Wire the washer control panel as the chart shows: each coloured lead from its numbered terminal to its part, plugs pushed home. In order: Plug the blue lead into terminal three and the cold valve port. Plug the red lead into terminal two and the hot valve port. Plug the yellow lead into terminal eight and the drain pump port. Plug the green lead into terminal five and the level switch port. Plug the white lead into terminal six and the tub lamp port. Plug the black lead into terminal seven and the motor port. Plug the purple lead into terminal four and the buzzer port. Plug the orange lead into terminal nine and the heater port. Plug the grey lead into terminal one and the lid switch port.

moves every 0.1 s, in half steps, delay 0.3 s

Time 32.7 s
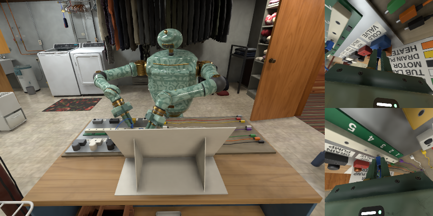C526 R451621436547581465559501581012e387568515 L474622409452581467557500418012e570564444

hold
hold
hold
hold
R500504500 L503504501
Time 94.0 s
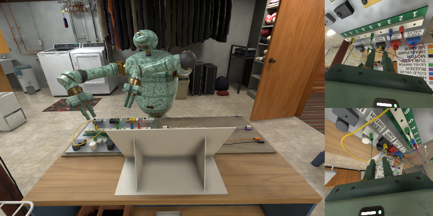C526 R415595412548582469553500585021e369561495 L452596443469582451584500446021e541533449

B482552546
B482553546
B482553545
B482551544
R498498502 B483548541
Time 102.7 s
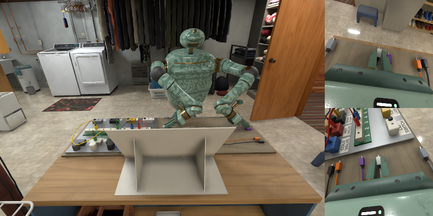C526 R499631448418557503503499600012e493553466 L626631445581558496495500400012e632561482

R506450504485516452500e396468521 L454450519477472548500
R506456504485516444500 L448454519473470554500
R508456504483516440500 L446456521471468556500
R508456506481518440500 L444456523471466560500
R508456504481518438500 L442456523471466562500
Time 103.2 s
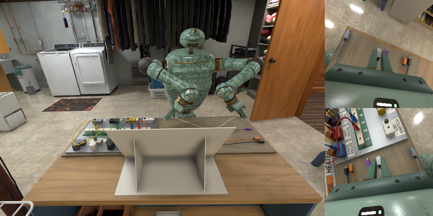C526 R501616449446584501515508599012e469541471 L615616448556583496518483403012e643546487

R508458504483518438500 L444456521471466560500
R508458504483518440500 L444456521471468558500
R508458504483516440500 L446456521471468560500
R508458504483516440500 L446458521471468560500
R508460504483516442500 L448460521471468558500
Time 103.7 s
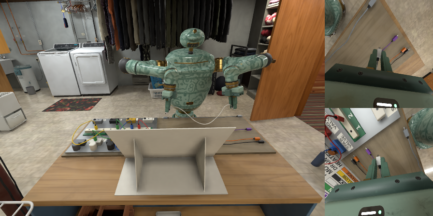C526 R504604450500599489537510592012e439545487 L600604454508598480558479421012e660544499

R506462504483514446500 L452462519473472552500
R504472504487510460500 L464472514481480540500
R504484502492506476500 L478484510490488524500
R502494500498502488500 L490492504494494512500
hold
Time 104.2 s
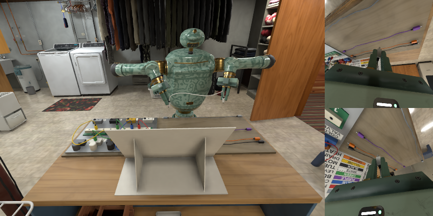C526 R505594450542586471552503585012e424553504 L587594459473586456581495442012e670548508

R500500502
hold
hold
hold
hold
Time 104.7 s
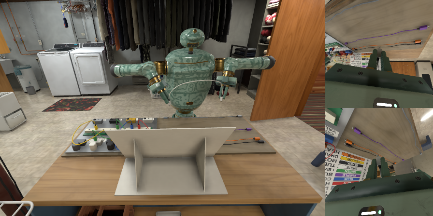C526 R506593451549582469554500584012e421555509 L585593460468582452584500446012e672550510

R500500502
hold
R500500500
hold
hold
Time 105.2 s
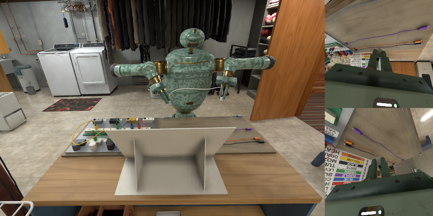C526 R506593451549582469554500584012e421555509 L585593460469582452584500445012e672550509

hold
hold
hold
hold
hold
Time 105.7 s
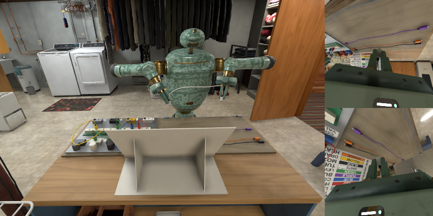C526 R506593451548582469554500584012e421555509 L585593460469582452584500445012e672550509

B502495495
B505485485
B508473473
B512462462
B514453453
R498500500 B516447446
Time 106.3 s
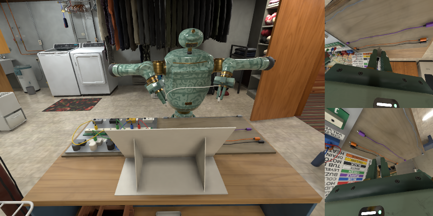C526 R495593450547582467558500582012e412555512 L575593455466581453581500442012e662550501

B517443442
B517441441
B517443443
B515448448
B513455456
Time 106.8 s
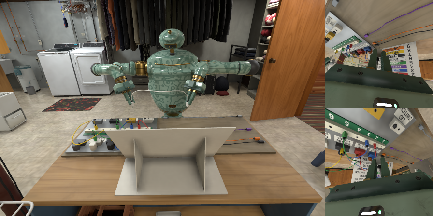C526 R441593453539582458573500568012e373555530 L520593442457582461568500426012e616550469

B511465465
B508477476
B504489489
hold
hold
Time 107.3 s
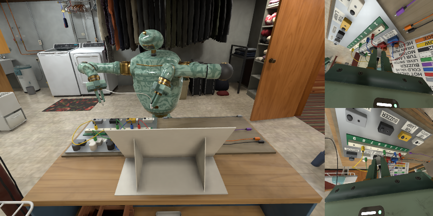C526 R401593463533582452583500556012e347555549 L478593440452582468556500417012e577550451

hold
hold
hold
hold
R511502489 L486502512
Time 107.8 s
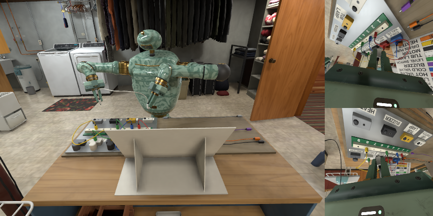C526 R401593463532582452583500556012e346555550 L477593440452582468555500417012e576550451

R521506472 L466506527
R535512449 L439514547
R551516429 L415518566500498500500
R558518421 L403520575
R556522422 L405524574
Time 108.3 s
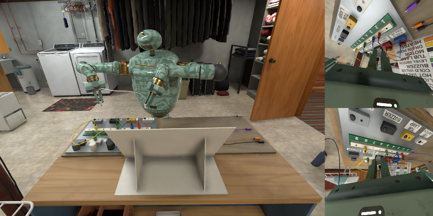C526 R405595456532582453583500556012e347555541 L470594446452582468555500417012e567549447

R547532437 L422536563500500500500
R535548455 L443550545
R520564474 L470564526
R507574491e504532490 L490574508
R502558499 L499558503
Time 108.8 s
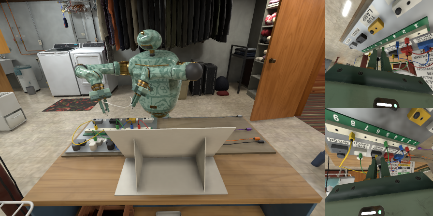C526 R418602439532582453583500556012e353556521 L448602462453582467556500417012e538546442

R501536502500498500500 L501536502
R499516503 L502516499
R499506503 L502506499
hold
hold
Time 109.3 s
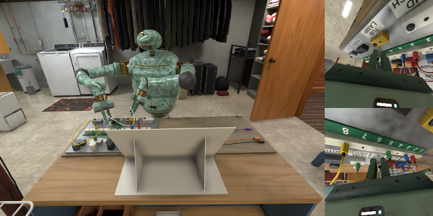C526 R419617436533582453582500557012e356563516 L446617464453582468556500417012e531558442

R500498500
hold
hold
hold
hold
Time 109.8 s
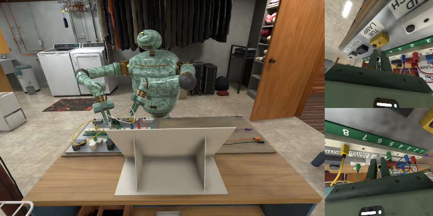C526 R419617436533582453582500557012e355563517 L446617464453582468556500417012e531558442

R499498503
hold
hold
R500498500
hold
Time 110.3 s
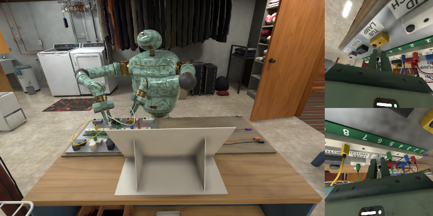C526 R419617437533582453582500557012e355563517 L446617464453582468556500417012e531558442

R501500502 L501502502
R499506503 L502506504
R499512503 L502510506
R501514502 L502512504
R500512500 L501512502
R500512500 L500512500
R501512502 L500514500
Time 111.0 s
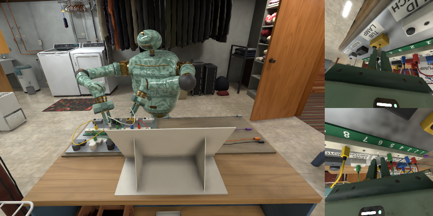C526 R419619437533582453582500557012e355564517 L446619465452582468556500417012e531559442

R498514501 L501514502
R500518500 L501518502
R500520500 L500520500
R500520500 L500520500
hold
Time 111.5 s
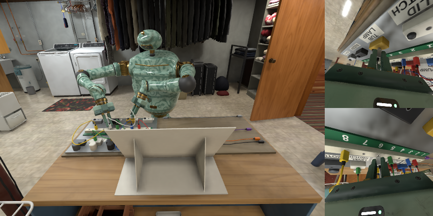C526 R419621437533582452582500557012e355566517 L446622465452581467556500417012e531562442

hold
hold
hold
R500502500 L501504502
R500496500 L501498502
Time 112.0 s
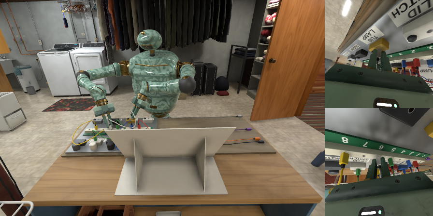C526 R419623437533581452582500557012e355567517 L446623465452581467556500417012e531564442

R501494502 L501496502
hold
hold
R501498502
hold
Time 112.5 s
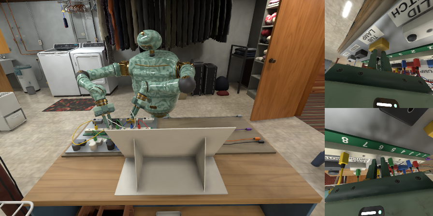C526 R419623437532582453582500557012e356566517 L446623465453582468556500417012e530563441

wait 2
R501498502500500500510 L501496502500500500510
R499496503500500500509 L501498502500500500509
L501500502
hold
R497496503 L503496503
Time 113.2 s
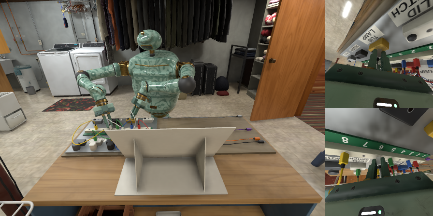C526 R419623437532582453582500557021e356566517 L446623465453582468556500417021e530563442

R493484509 L510484509
R489466520 L519466514
R482448529 L528448521
R477430533 L532430524
R482412529500500500500 L528412521
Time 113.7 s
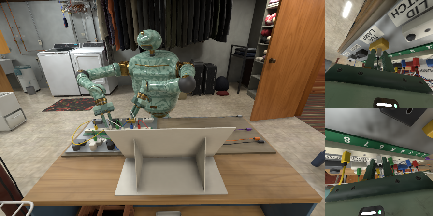C526 R418620438533582453582500557021e354564519 L447620466453582468556500417021e531560441

R487410521 L521410515
R493426514 L513428510
R497450508 L507452506
R499476503 L502476504
hold
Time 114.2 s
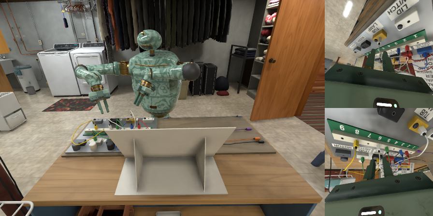C526 R413599445532582452583500556021e351555528 L454599471452582468556500417021e537541443

hold
R500498500
B500502501
B500509506
B500519514
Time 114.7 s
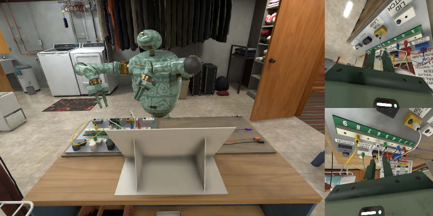C526 R413595446533582453582500557021e351554528 L455595471453582468556500417021e537539444

B499530521
B498540528
B498548534
B498554538
B498558541
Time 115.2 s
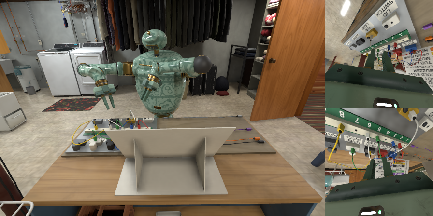C526 R432595438536582455579500562021e365554516 L473595466455582465562500421021e557539444

B497560543
B497559542
B498556539
B498551535
B498544531
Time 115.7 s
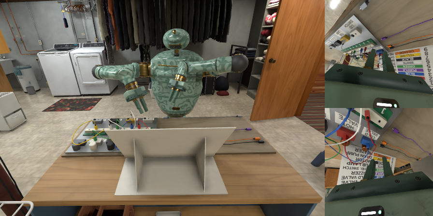C526 R484595424542582461568500573021e405554491 L519595458461582458573500432021e605539450

B499534524
B500524517
B500512509
hold
hold
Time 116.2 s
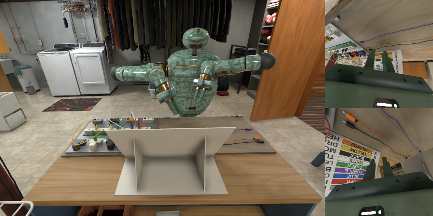C526 R518594419545582465560500580021e431554478 L550595457465582455579500439021e634539456

hold
hold
R496502498503498508500 L514502493503504492500
R488508497507494520500 L529508480509510481500
R484516493512490535500 L554514462516516467500
